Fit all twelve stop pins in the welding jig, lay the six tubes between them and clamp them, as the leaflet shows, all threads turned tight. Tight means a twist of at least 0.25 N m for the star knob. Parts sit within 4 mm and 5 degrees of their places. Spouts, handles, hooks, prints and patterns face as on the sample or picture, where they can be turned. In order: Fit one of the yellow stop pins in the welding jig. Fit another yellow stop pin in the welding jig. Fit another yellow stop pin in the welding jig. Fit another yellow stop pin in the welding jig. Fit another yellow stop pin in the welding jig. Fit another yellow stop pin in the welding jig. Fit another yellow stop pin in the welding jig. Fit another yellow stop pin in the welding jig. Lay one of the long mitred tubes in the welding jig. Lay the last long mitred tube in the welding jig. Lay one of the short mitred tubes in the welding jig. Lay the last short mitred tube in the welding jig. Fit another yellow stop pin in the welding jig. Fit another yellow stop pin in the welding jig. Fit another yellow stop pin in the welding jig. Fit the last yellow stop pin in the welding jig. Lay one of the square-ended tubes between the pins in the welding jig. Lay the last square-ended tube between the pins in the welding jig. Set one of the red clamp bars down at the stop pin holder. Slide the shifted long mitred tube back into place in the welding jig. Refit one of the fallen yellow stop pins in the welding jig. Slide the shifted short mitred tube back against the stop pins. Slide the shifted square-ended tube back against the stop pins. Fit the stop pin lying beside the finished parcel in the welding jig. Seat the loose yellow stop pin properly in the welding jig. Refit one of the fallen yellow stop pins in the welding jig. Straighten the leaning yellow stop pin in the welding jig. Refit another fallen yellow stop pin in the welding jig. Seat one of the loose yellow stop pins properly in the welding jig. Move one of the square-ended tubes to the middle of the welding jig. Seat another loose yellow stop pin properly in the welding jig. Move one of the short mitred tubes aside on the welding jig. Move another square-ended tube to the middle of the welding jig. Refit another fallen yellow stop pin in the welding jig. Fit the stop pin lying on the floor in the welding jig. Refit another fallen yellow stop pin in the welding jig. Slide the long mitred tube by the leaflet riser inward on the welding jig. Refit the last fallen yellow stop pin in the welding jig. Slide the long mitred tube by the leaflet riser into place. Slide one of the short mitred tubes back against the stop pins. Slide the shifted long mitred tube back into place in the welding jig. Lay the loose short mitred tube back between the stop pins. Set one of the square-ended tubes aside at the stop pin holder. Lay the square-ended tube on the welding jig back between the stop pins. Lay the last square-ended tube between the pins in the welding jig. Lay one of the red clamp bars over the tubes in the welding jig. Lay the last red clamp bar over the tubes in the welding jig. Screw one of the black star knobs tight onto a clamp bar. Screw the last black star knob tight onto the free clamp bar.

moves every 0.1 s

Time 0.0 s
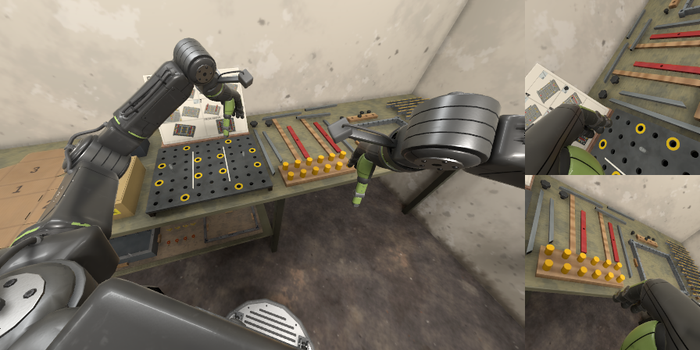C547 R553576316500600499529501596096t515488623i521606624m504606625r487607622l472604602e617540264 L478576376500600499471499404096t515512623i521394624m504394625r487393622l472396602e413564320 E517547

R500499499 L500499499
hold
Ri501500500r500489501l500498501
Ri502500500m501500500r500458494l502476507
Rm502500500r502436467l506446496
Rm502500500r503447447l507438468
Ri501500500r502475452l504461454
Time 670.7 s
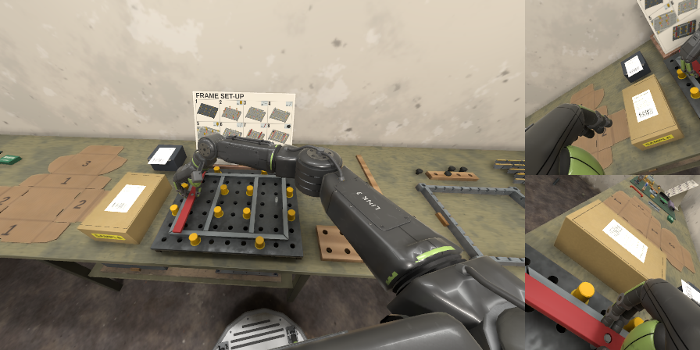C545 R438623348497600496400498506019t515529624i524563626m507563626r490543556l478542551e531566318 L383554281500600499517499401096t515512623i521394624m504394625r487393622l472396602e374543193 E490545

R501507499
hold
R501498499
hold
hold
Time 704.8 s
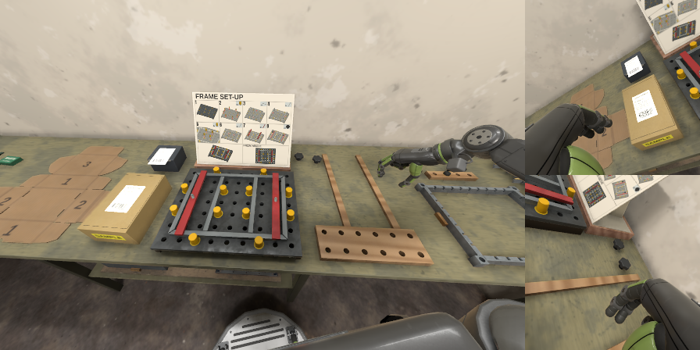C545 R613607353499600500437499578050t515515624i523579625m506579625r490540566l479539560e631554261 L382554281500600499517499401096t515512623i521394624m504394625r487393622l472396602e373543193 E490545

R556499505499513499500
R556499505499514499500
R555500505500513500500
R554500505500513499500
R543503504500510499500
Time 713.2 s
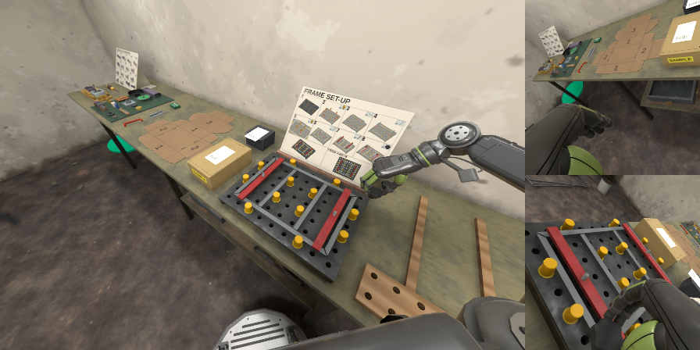C545 R591607339500600500402500518035t515522624i523572625m506572625r490543556l478541551e630555265 L382554281500600499517499401096t515512623i521394624m504394625r487393622l472396602e373543193 E490545

R462499489500481500500
R463499489500481500500e495502517
R463499488500481500500e494502518
R462500489500481500500e492503521
R463504488499482500500
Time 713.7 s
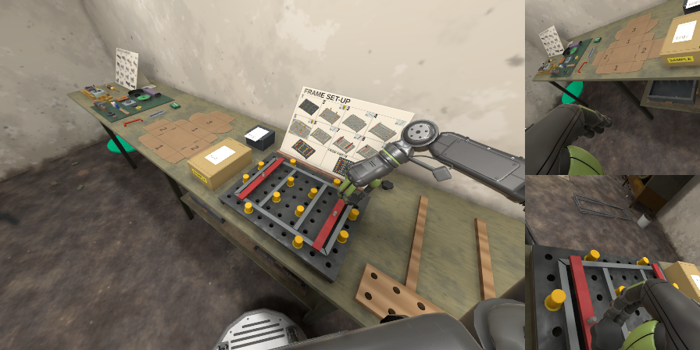C545 R571607333500600500401500483035t515522624i523572625m506572625r490543556l478541551e627557274 L382554281500600499517499401096t515512623i521394624m504394625r487393622l472396602e373543193 E490545

R466507490500483501500
R478513493500489501500
R491515497500495500500
R499510499
hold
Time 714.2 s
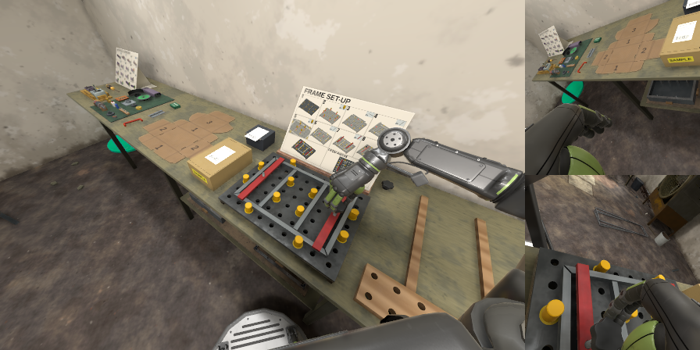C545 R561613330500600500406500466035t515522624i523572625m506572625r490543556l478541551e624560281 L382554281500600499517499401096t515512623i521394624m504394625r487393622l472396602e373543193 E490545

R500500500
hold
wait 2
R501499499
R502499499
hold
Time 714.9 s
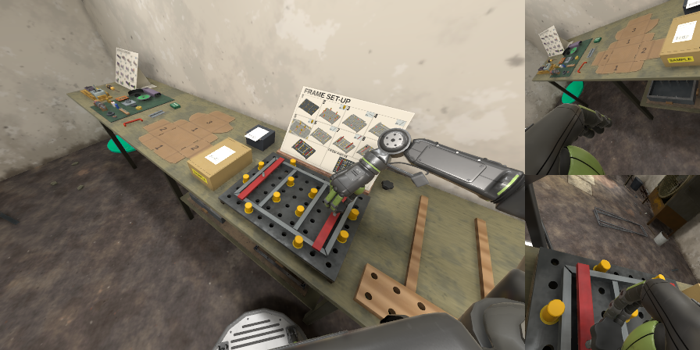C545 R561613330500600500406500466035t515522624i523572625m506572625r490543556l478541551e624560280 L382554281500600499517499401096t515512623i521394624m504394625r487393622l472396602e373543193 E490545

hold
hold
R501503500
R501506500
R501508500
R501507500
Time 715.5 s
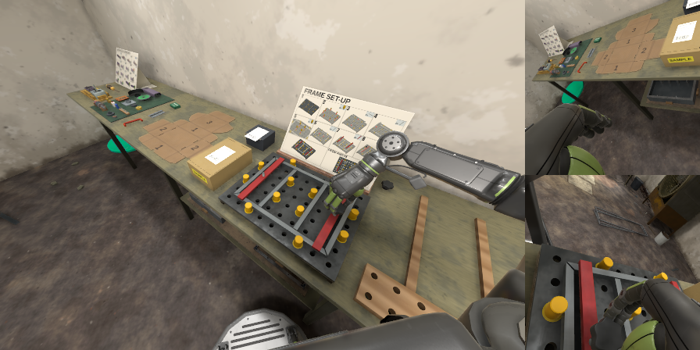C545 R561616330500600500406500466035t515522624i523572625m506572625r490543556l478541551e624560280 L382554281500600499517499401096t515512623i521394624m504394625r487393622l472396602e373543193 E490545

R501507500
R500506500
R500504500
hold
hold
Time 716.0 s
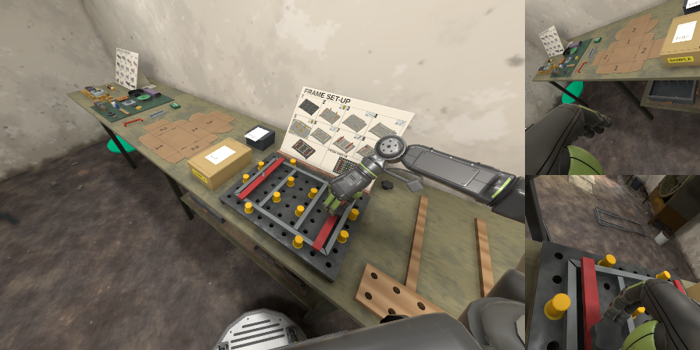C545 R561618330500600500406500466035t515522624i523572625m507572625r490543556l478541551e623561281 L382554281500600499517499401096t515512623i521394624m504394625r487393622l472396602e373543193 E490545

R500500500500516500500
R500500499500533500500
R501500499500544500500
R501500499500549500500
R501500499500546500500
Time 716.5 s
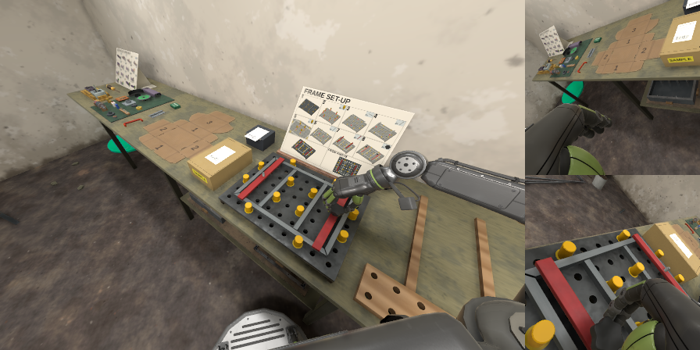C545 R561618330500600500405500532035t515523624i524572625m507572625r490543556l478541551e629557268 L382554281500600499517499401096t515512623i521394624m504394625r487393622l472396602e373543193 E490545

R500500500500541500500
R500500500500538500500
R500500500500536500500
R500500500500535500500
R500500500500525500500
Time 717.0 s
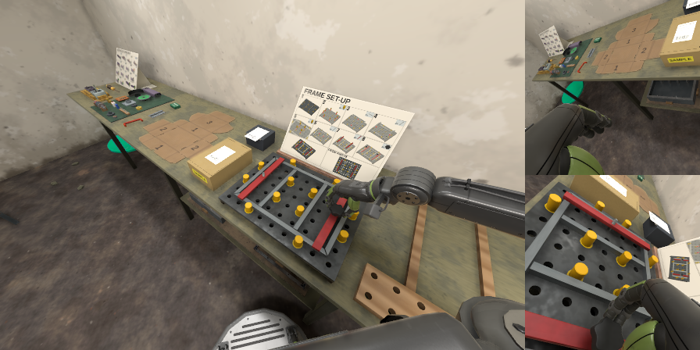C545 R561618329500600500445501583035t514522624i524572625m507572625r490543556l478541551e631554261 L382554281500600499517499401096t515512623i521394624m504394625r487393622l472396602e373543193 E490545

R501500501500511500500
R501500501500503500500
Rt502514497i500493499m499493497
Rt502516496m499492497
Rt502515497i499493499
R500500502t501507499i499497499m500497499
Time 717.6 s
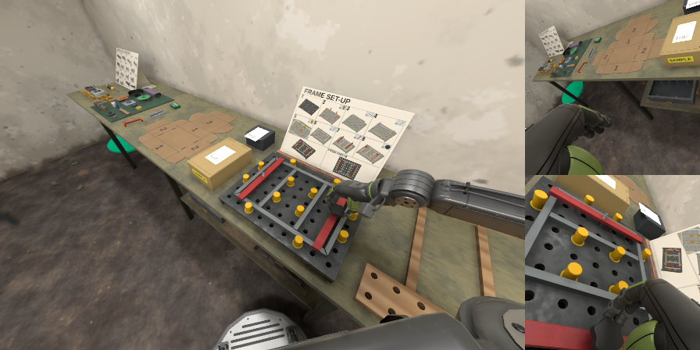C545 R561618329500600500449500586035t515522624i524572625m506572625r490543556l478541551e631554261 L382554281500600499517499401096t515512623i521394624m504394625r487393622l472396602e373543193 E490545

R498500504t500499500i499500500m501501501
R497500505t500498500i500503500m501503501
R495500505t500497499i500506500m500505500
R490500505t500496500i500507500m500507500r500499502l500499502
R485500505t501497500r500498506l500499503
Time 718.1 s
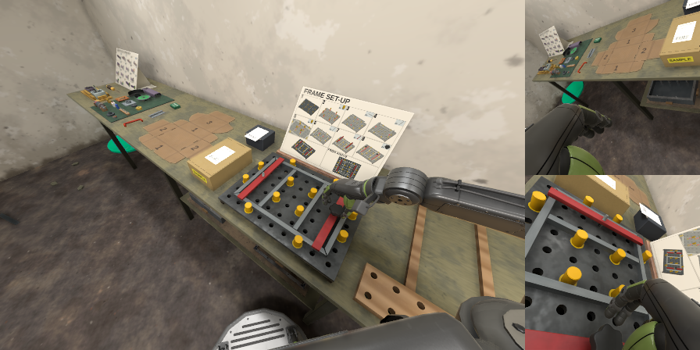C545 R558619331500600499449501586051t514512624i524578625m506578625r490543557l478541552e630556264 L382554281500600499517499401096t515512623i521394624m504394625r487393622l472396602e373543193 E490545

R482500507m500503500r500498504
R483499510t501503500r500497504l501499505
R487499514t501506500r500498504
R492499518t500509500l501499504e493502518
R500499521t497511500e495501512
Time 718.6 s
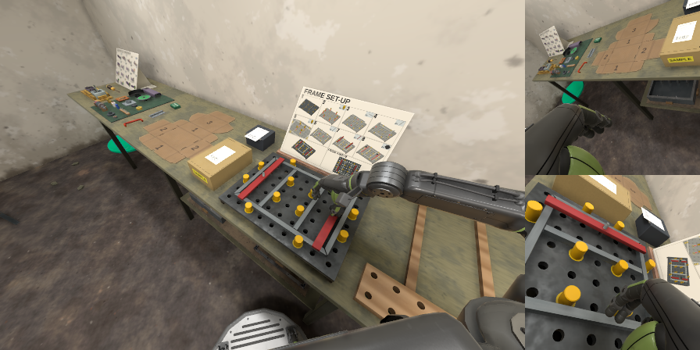C545 R552619337500600499449501586056t522509624i524579625m506579625r490539564l479539558e627559274 L382554281500600499517499401096t515512623i521394624m504394625r487393622l472396602e374543194 E490545

R508499520t494512499r500500502l500500502e498500505
R516501515t490509499l500500501
R521501508t488503499
R522502499t490498500r500501501
R519501492t492494501
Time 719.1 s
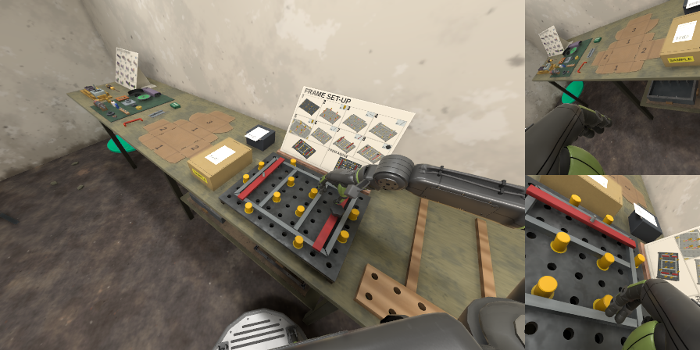C545 R558618342500600500449500586040t513524623i524579625m506579625r490539565l479539559e628558271 L382554281500600499517499401096t515512623i521394624m504394625r487393622l472396602e374543193 E490545

R513501485t496491501
R507501481t499490501
R499501481t502489501
R492500483t504490501
R486499487t507493501
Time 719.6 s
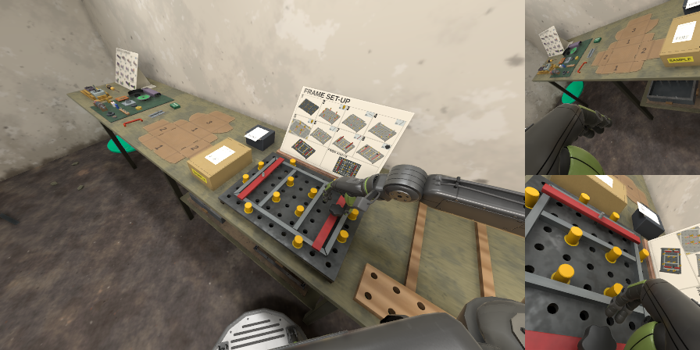C545 R560619333500600500449501586053t508511624i524579625m506579625r490540566l479539559e630556265 L382554281500600499517499401096t515512623i521394624m504394625r487393622l472396602e373543193 E490545

R482499493t508497501
R481499501t509500501
R482499508t508504500
R486499514t506507500
R492499519t503509500
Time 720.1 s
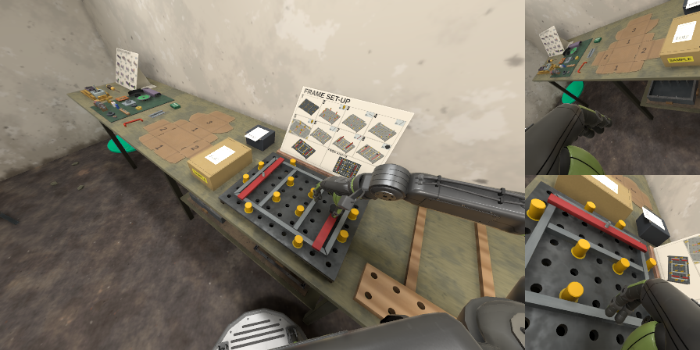C545 R552619335500600499449501586058t520506624i524579625m506579625r490540566l479539559e628559272 L382554281500600499517499401096t515512623i521394624m504394625r487393622l472396602e373543194 E490545

R500499520t500510500
R508499520t496511500
R515500515t494509500
R521500510t492504500
R523501501t489498500
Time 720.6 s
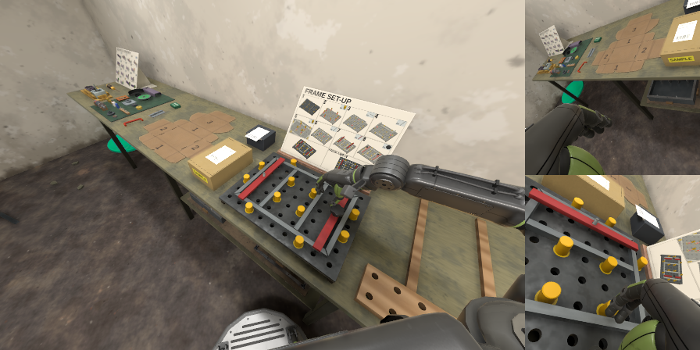C545 R557619342500600499449500586039t522525624i524579625m506579625r490540566l479539559e628559273 L382554281501600499517499401096t515512623i521394624m504394625r487393622l472396602e374543193 E490545

R520502493t488493500
R515502485t489488500
R508501481t494486501
R499500480t499486501
R492500482t502489501
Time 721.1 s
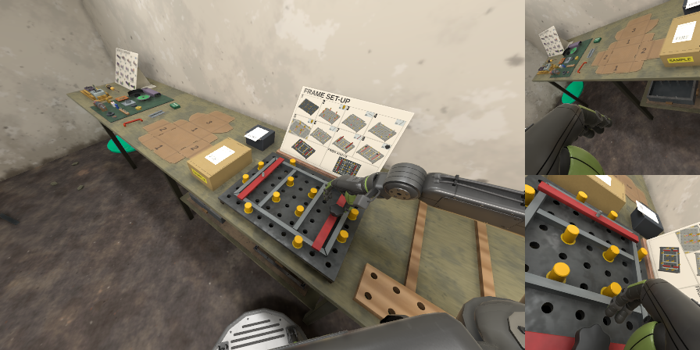C545 R561619335500600500449500586048t507516624i524579625m506579625r490540566l479539559e630556265 L382554281500600499517499401096t515512623i521394624m504394625r487393622l472396602e373543193 E490545

R486500487t505492501
R482499494t507496501
R482499502t505502500
R484499508t504506500
R488499514t504510500
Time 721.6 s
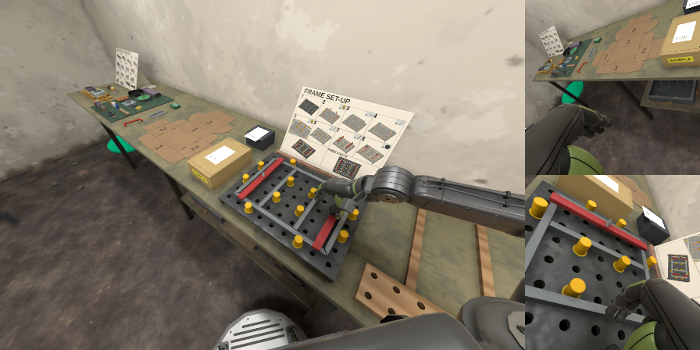C545 R553619333500600499449501586059t515505624i524579625m506579625r490540566l479539559e628558270 L382554281500600499517499401096t515512623i521394624m504394625r487393622l472396602e373543194 E490545

R494499519t502512500
R501499521t499513500
R509500520t496512499
R517500515t492509499
R521501508t490503499
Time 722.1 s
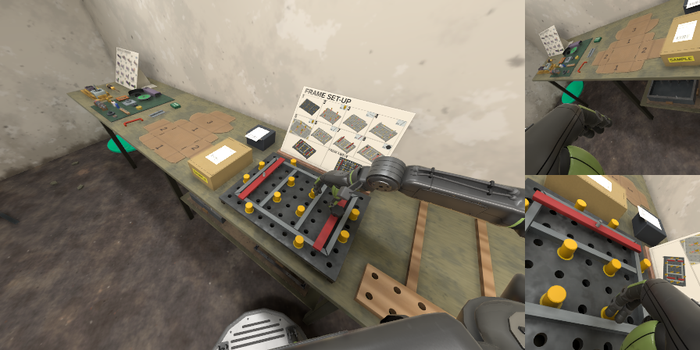C545 R555619341500600499449501586040t520524623i524579625m506579625r490540566l479539559e627560274 L382554281501600499517499401096t515512623i521394624m504394625r487393622l472396602e374543193 E490545

R522501500t491498500
R520501493t492493501
R515501486t495490501
R509501481t498487502
R501501481t502487501
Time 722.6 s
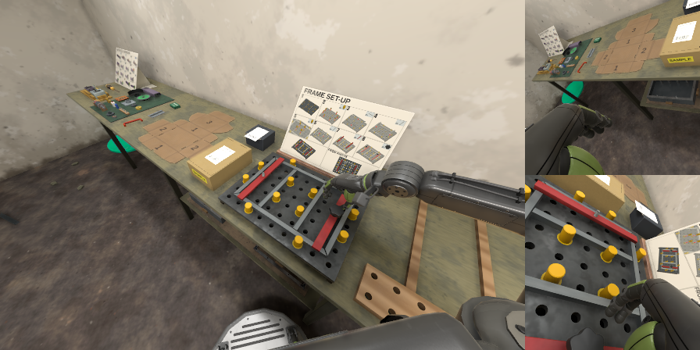C545 R562619336500600500449500586046t508518624i524579625m506579625r490540566l479539559e629556266 L382554281500600499517499401096t515512623i521394624m504394625r487393622l472396602e373543193 E490545

R493500482t504488501
R486500487t507492501
R482500493t508496501
R481500500t508501501
R483500507t507504500
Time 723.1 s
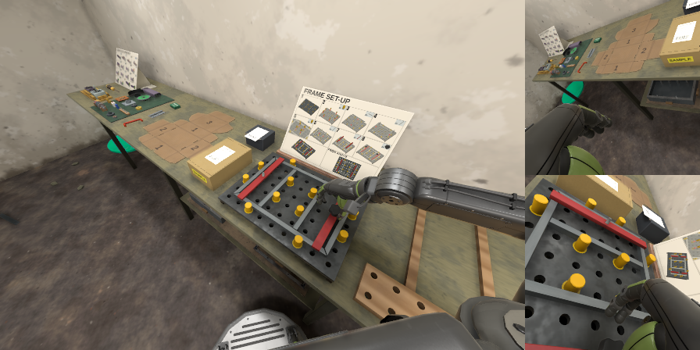C545 R554620332500600499449501586059t514505625i524579625m506579625r490540566l479539559e629558268 L382554281500600499517499401096t515512623i521394624m504394625r487393622l472396602e373543193 E490545

R488499514t506507500
R493499519t504509500e495502516
R501499520t500511500
R509499519t496511500
R516500514t494509499
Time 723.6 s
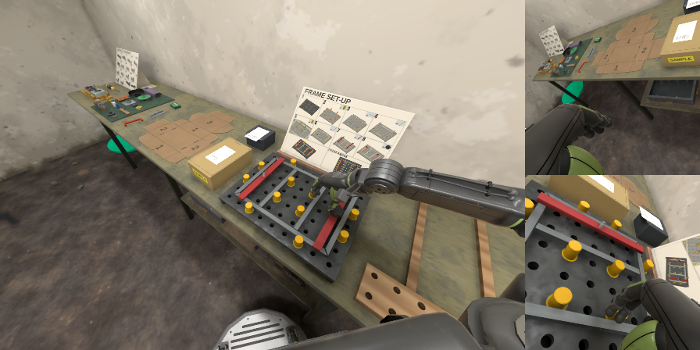C545 R553620340500600499449501586047t525518624i524579625m506579625r490540566l479539559e627559275 L382554281501600499517499401096t515512623i521394624m504394625r487393622l472396602e374543193 E490545

R521501509t492504500
R523501501t490498500
R522502492t489493501
R516502485t490489501
R509502480t494486501
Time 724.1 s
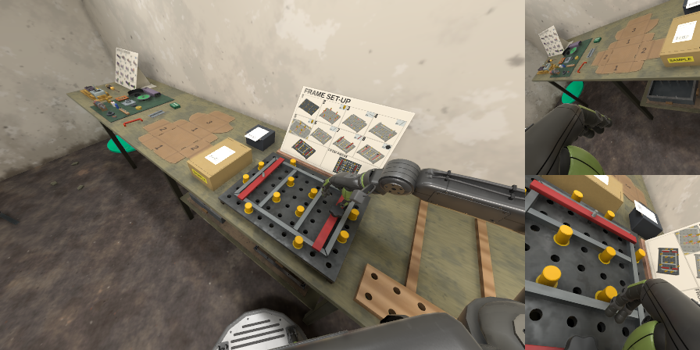C545 R561620339500600500449500586040t511524623i524579625m506579625r490540566l479539559e629557268 L382554281500600499517499401096t515512623i521394624m504394625r487393622l472396602e373543193 E490545

R500500480t499486501
R493500482t503488500
R492500488t506492500
Rt508496501
R499499499t507500501
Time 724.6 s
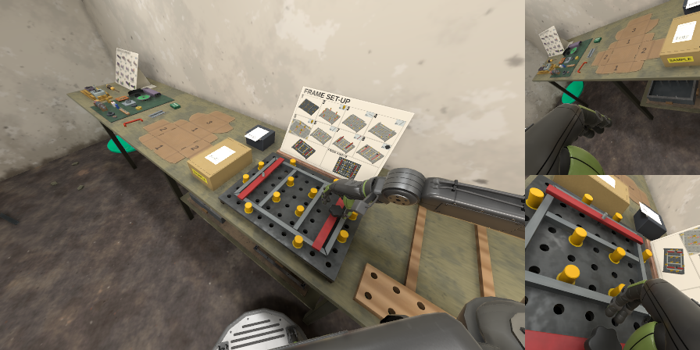C545 R559620332500600500449500586056t513508624i524579625m506579625r490540566l479539559e630556265 L382554281500600499517499401096t515512623i521394624m504394625r487393622l472396602e373543193 E490545

Rt503504501
Rt501506500
R502500497500494500500
R505500493500487500500t500505500
R505500493500478500500
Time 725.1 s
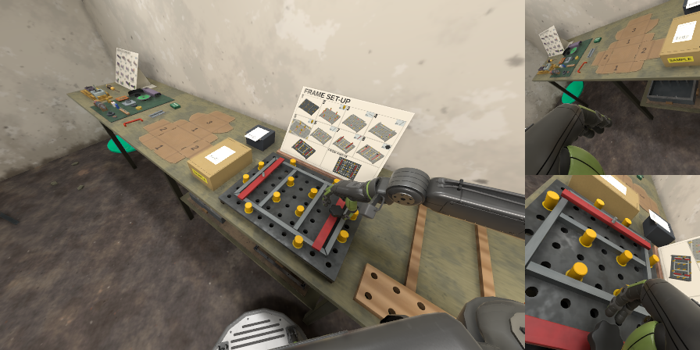C545 R561620330500600500438501579050t515514624i524579625m506579625r490540566l479539559e631555263 L382554281500600499517499401096t515512623i521394624m504394625r487393622l472396602e373543193 E490545

R503499497500471500500
R501499500500466500500
R500499501500463500500t500499500
R499499501500461500500
R499500500500457500500
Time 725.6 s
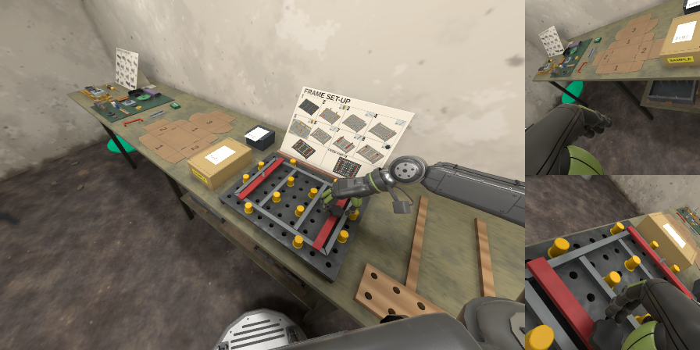C545 R561620330501600500403501525050t515514625i524579625m506579625r490540566l479539559e629557267 L382554281500600499517499401096t515512623i521394624m504394625r487393622l472396602e373543193 E490545

R500500500500454501500
R500499500500458501500
R500499500500466500500e487506527
R500499500500480500500
hold
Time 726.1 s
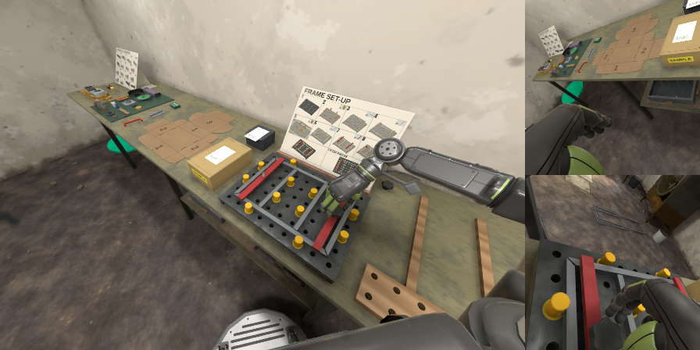C545 R561620330499600500405499468050t515514625i524579625m506579625r490540566l479539559e624561280 L382554281500600499517499401096t515512623i521394624m504394625r487393622l472396602e374543193 E490545

R500500499
hold
hold
Rt500501500i500499500m500499500
R500499500500500499500t500512500i500488500m500488500
hold
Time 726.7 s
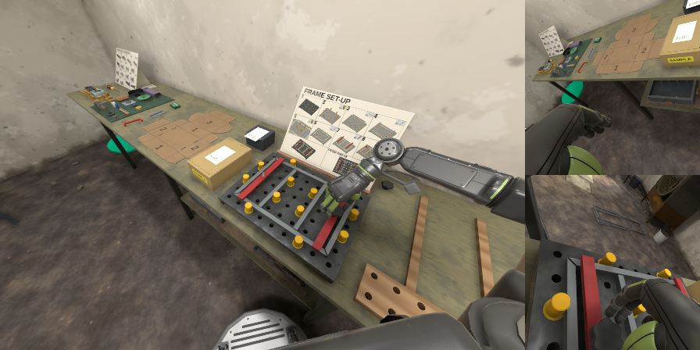C545 R561620330500600500405500468046t515516625i524576625m506577625r490540566l479539559e623561281 L382554281500600499517499401096t515512623i521394624m504394625r487393622l472396602e373543193 E490545

Rt500512500i500488500m500488500
R501500499t500506498i499499499m500500499
Rt502521494i498493498m499494497r500500498l500500498
Rt503535488i498486496m499488494r500500497
Rt504537486i498483495m499485493l501500497
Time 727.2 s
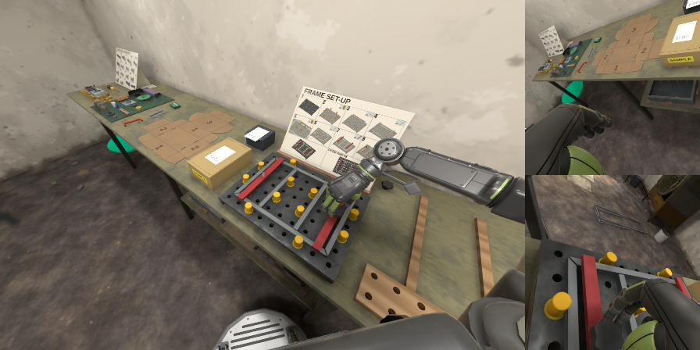C545 R561620330500600500405500468034t514522624i523571625m506571625r490540564l479539558e623561281 L382554281500600499517499401096t515512623i521394624m504394625r487393622l472396602e373543193 E490545

R499499499500502500500t505537486i498480494m500482493r500500497
R499499499500512500500t505537486r500500497l501501498
R499499499500525500500l500500498
R500499499500535500500r500500497l500500498
R500499499500541500500
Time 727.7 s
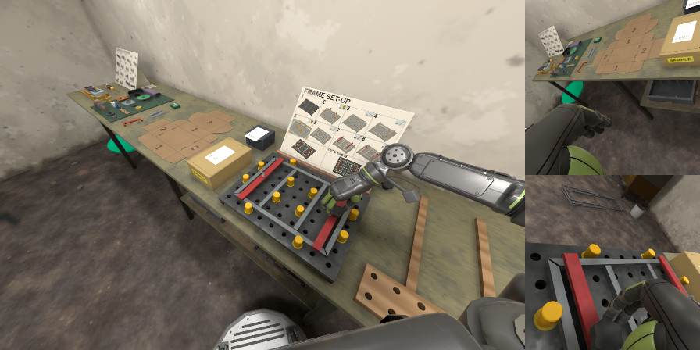C545 R561620330500600499400500492033t514522624i524570625m506570624r491540561l479540555e627559274 L382554281500600499517499401096t515512623i521394624m504394625r487393622l472396602e373543193 E490545

R500499499500543500500t506537486r500500497l500501498
R500499499501542500500
R500499499501539500500
R499499499500537500500r499501499l500501498
R499499500500534500500
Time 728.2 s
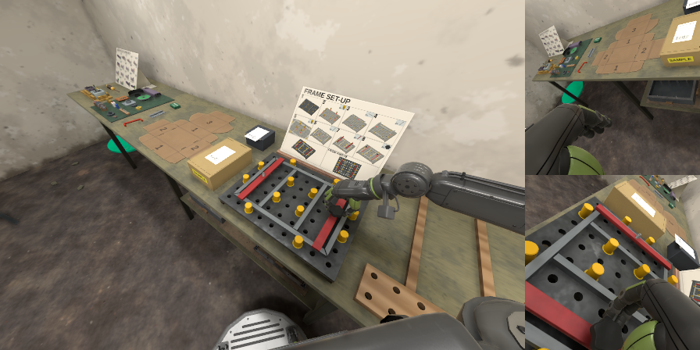C545 R561620330501600499421501562033t514523624i524571625m506570625r491540558l479540553e631555262 L382554281500600499517499401096t515512623i521394624m504394625r487393622l472396602e373543193 E490545

R499499500500532500500
R499499500501529500500r500501499l500501499
R499499500501525500500
R499499501500520500500
R499499501500517500500i497480494r500502499
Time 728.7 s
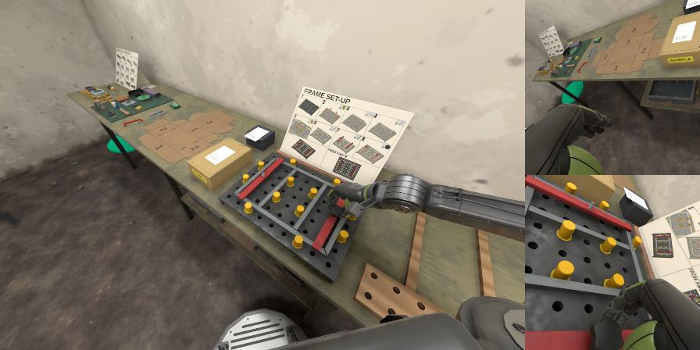C545 R561620330500600499466501594033t514522624i524570625m506570625r490541556l478542551e630555263 L382554281500600499517499401096t515512623i521394624m504394625r487393622l472396602e373543193 E490545

R499498501501512500500
R499498501501506500500
R500498501500502500500
hold
hold
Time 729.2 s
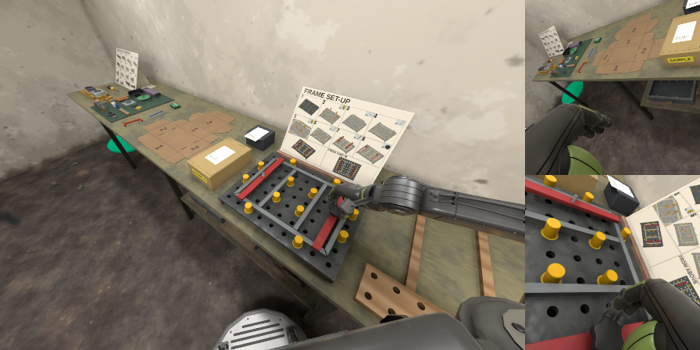C545 R561620329500600499476501597033t513522624i524570625m506570625r490543556l478542551e630556265 L382554281500600499517499401096t515512623i521394624m504394625r487393622l472396602e373543193 E490545

Rt508537486
R500499501500501500500
R499499501500507500500
R499499501500515499500
R499499501500519500500
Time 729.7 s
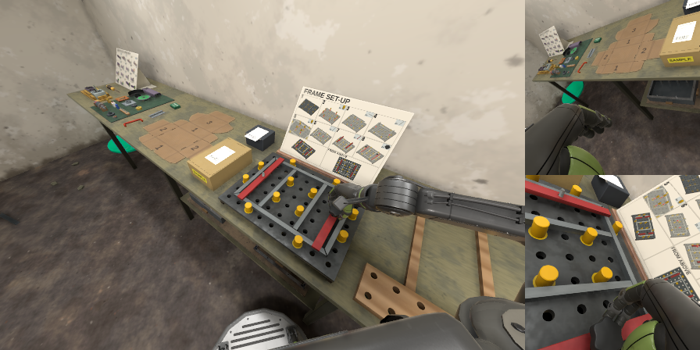C545 R561620330500600499486501599033t515522624i524570625m506570625r490543556l478542551e629557267 L382554281500600499517499401096t515512623i521394624m504394625r487393622l472396602e373543193 E490545

R499499501501519500500
R500498501501519500500
R500498501500519500500e491506519
R500499501500513500500
R500498501500506499500t510538485
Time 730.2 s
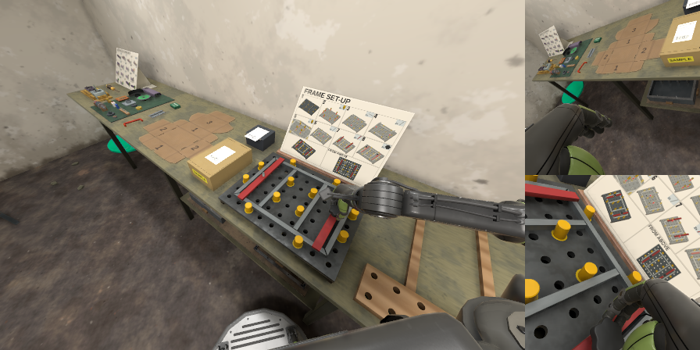C545 R561620329500600499517501599033t512522624i524570625m506570625r490543556l478542551e627560274 L382554281500600499517499401096t515512623i521394624m504394625r487393622l472396602e373543193 E490545

R501498501
hold
hold
R501499501500508500500
R501499501500516500500
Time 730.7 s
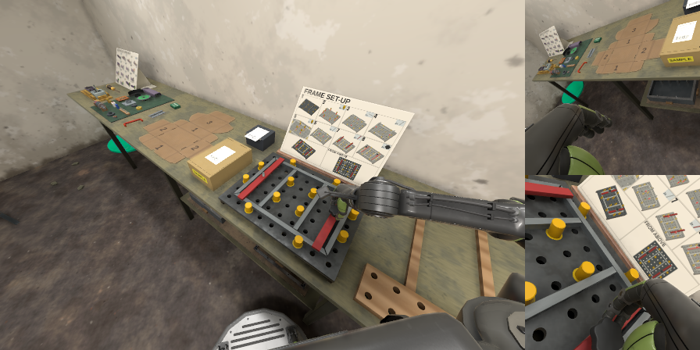C545 R561620330500600499524501597033t513522624i525570625m507570625r490543556l478542551e626561276 L382554281500600499517499401096t515512623i521394624m504394625r487393622l472396602e373543193 E490545

R501499501500519500500
R501499501500520500500t511538485
R501499501500520499500
R502498500500519499500e488506519
R503498499500513500500
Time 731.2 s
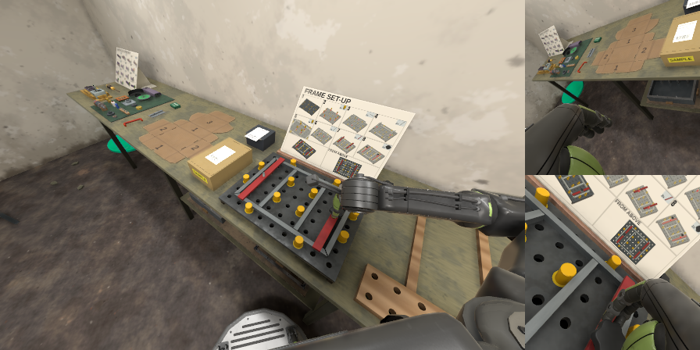C545 R560620330500600499554501584030t514524624i525567625m507570625r490543556l478542551e621565285 L382554281500600499517499401096t515512623i521394624m504394625r487393622l472396602e374543193 E490545

hold
hold
R503499499500506499500
R503499499500511499500
R503499499500513500500
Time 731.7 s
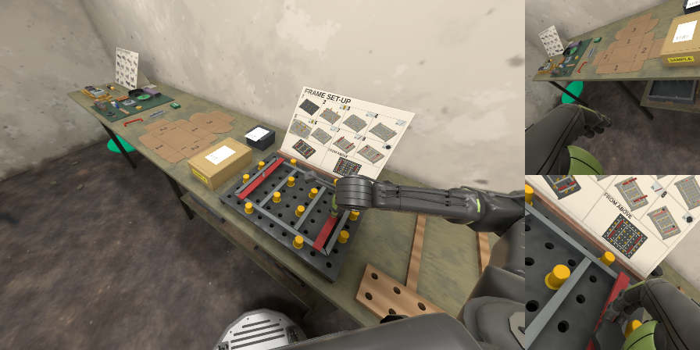C545 R560620330500600499562501578030t513524624i525567625m507570625r490543556l478542551e618566288 L382554281500600499517499401096t515512623i521394624m504394625r487393622l472396602e374543193 E490545

R503499498500513500500t511536486
R504498498500509500500
Rt513535486
hold
hold
Rt507519495i498492498m499490497
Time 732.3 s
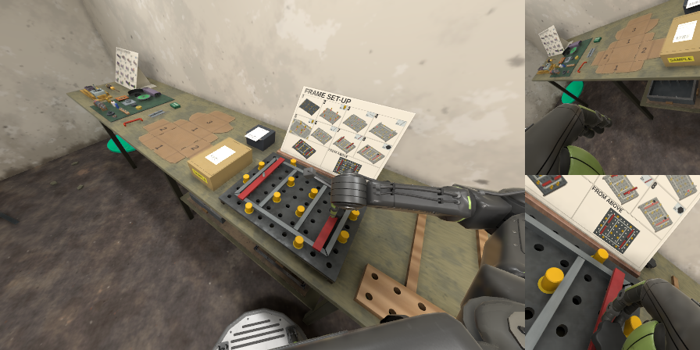C545 R560620330500600500569501573030t514524624i525567625m507571625r490543556l478542551e617568290 L382554281500600499517499401096t515512623i521394624m504394625r487393622l472396602e374543193 E490545

Rt499500500i500499500m500499500
Rt499498500i500502500m500502500
Rt499496500i500504500m500504500
Rt500490500i500511500m500511500r500499502l500499501
R502500498t501491500i499512500m499508500r500496503l501497503
Rt502494500i498510500m499504500r500499505l500499504
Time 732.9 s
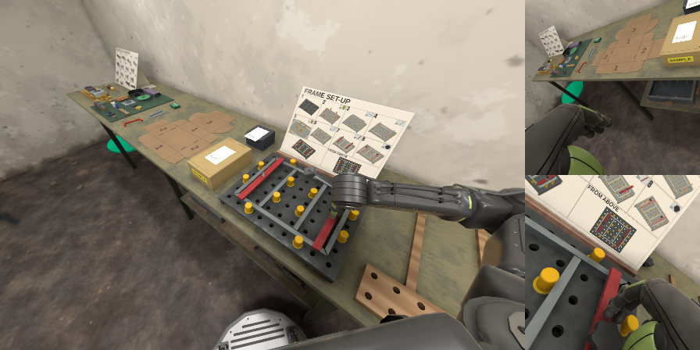C545 R561620330500600500570500572045t513516624i526575625m507578625r490542557l478542551e617568290 L382554281500600499517499401096t515512623i521394624m504394625r487393622l472396602e374543193 E490545

Rt502499500i498503500r500499504l500499503
R500495500t501502500i499499500r500502505l500499506
R500487500r500499505
R505478500500498500500r500499505
R515471501500496500500
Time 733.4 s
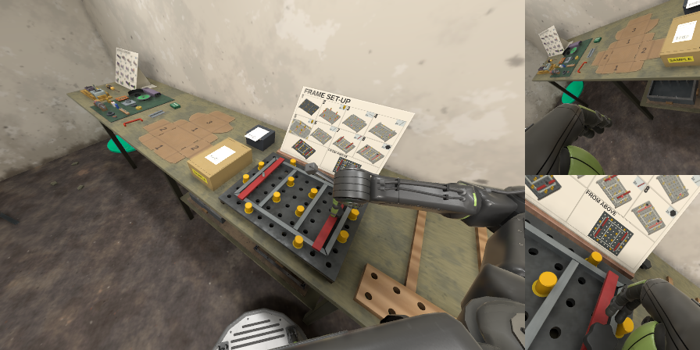C545 R562615330500600499569500572051t515514624i524580625m506580625r490540565l478539559e617566290 L382554281500600499517499401096t515512623i521394624m504394625r487393622l472396602e374543193 E490545

R530474503500491500500
R545486505499486500500
R555496507499483500500
R558500509500482500500
R556500513501482500500
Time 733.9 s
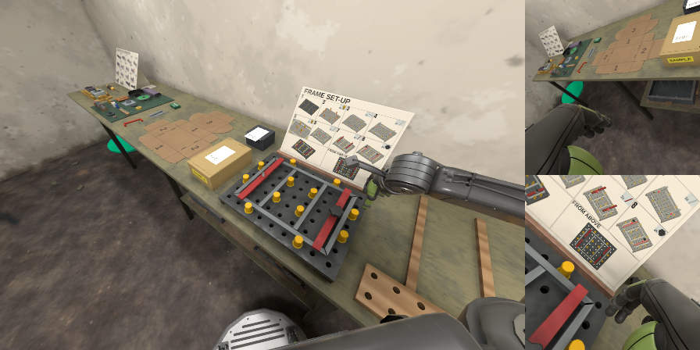C545 R584608333500600498549502587050t515514624i524580625m506580625r490540566l478539559e630554262 L382554281500600499517499401096t515512623i521394624m504394625r487393622l472396602e373543193 E490545

R554499518501481500500
R551499525501481500500e503493475
R549500531501482500500
R545500536500483500500
R542500541500483500500
